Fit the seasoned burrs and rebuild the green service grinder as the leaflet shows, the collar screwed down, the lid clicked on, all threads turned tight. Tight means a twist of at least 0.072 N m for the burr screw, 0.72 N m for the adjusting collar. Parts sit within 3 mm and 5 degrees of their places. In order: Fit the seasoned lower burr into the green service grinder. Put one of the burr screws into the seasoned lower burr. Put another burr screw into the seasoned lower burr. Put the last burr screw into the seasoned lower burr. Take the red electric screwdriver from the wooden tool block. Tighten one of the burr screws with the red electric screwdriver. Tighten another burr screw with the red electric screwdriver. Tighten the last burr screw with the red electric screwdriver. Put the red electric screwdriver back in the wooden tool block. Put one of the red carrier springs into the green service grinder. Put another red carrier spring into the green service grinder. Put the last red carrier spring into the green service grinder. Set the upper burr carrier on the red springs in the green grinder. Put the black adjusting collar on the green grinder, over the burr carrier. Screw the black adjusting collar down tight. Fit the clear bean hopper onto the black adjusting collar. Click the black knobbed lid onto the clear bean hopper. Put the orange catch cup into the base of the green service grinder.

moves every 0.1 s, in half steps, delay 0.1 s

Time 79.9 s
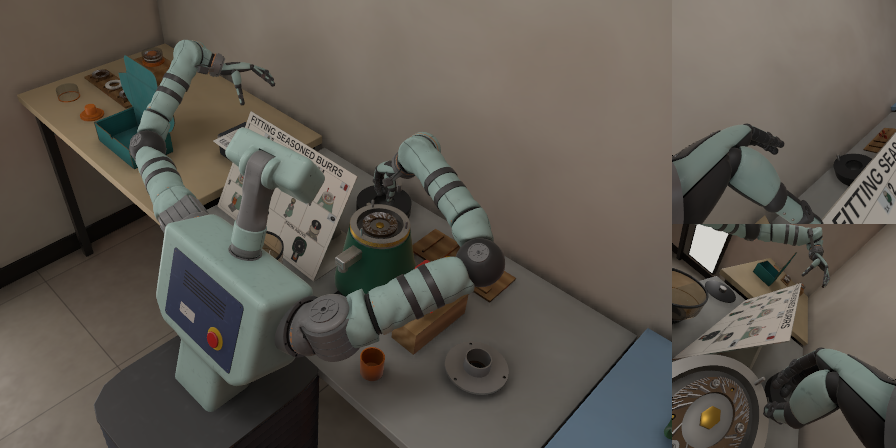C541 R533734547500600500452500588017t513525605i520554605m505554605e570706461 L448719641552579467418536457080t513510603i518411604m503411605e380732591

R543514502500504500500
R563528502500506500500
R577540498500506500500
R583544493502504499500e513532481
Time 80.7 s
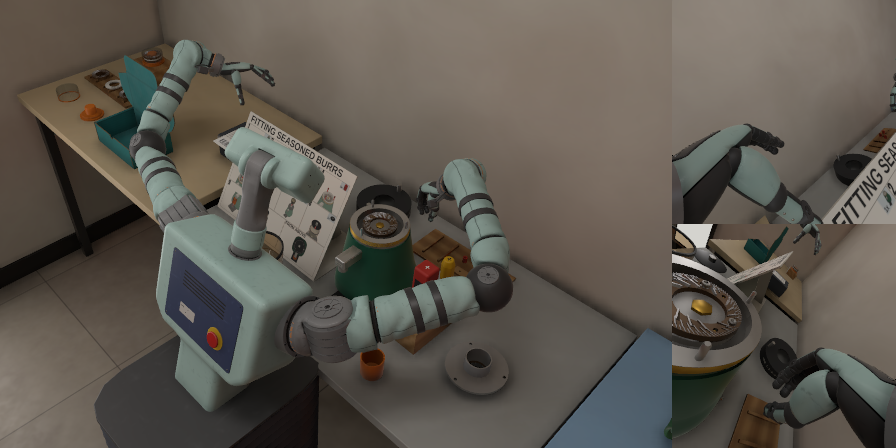C541 R564751547499600500458500591017t513525605i520554605m505554605e575718454 L448719642552579467418536457080t513510603i518411604m503411605e380732590

R582540484500504497500
R573534483500504500500
R562530484500504500500
R545528488
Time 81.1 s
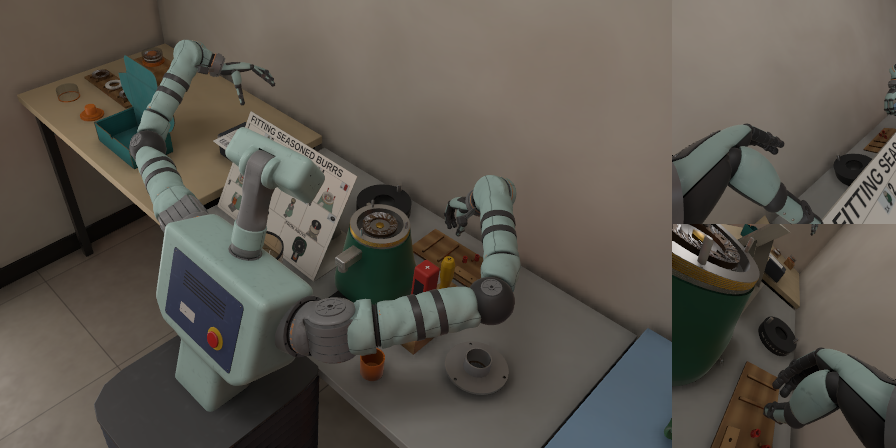C541 R579758544499600500460500592017t513525605i520554605m505554605e576723452 L448719642552579467418536457080t513510603i518411604m503411605e380732590

R530522491500504497500
R515510494
hold
hold
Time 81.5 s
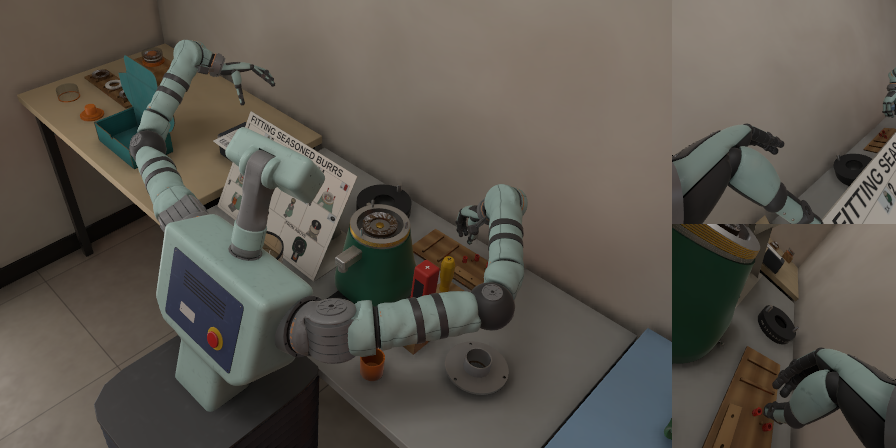C541 R585763543500600500462500592017t513525605i520554605m505554605e576726452 L448719642552579467418536457080t513510603i518411604m503411605e380732590

hold
L519500475500492500500e494524499
L539504451500484500500e481544491
L542512427500478500500e467550481
L533516408499476498500
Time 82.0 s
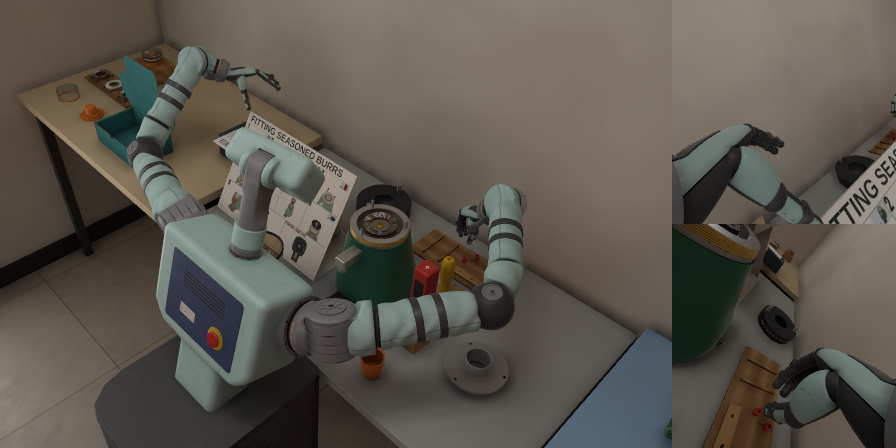C541 R585763543500600500462500592017t513525605i520554605m505554605e576726452 L453720635554579471421536450080t513510603i518411604m503411605e378736589

L510516395499476498500
L483512392499476498500
L458506398500478500500
L440500408498480501500
